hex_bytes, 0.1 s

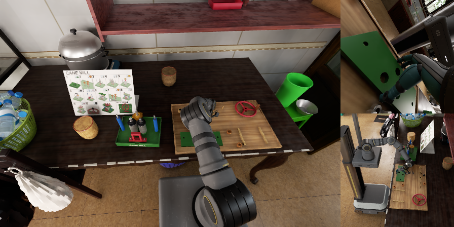R 186 781 416, -20 98 -4, 6 -3 -100, 81, tips 15 -14 100, 25 83 105, 1 82 108. Base. Camera 1543, 0 79 61, 100 0 0

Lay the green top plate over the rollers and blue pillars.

7F87F97CA800800800227800800800800800800800800800800800800
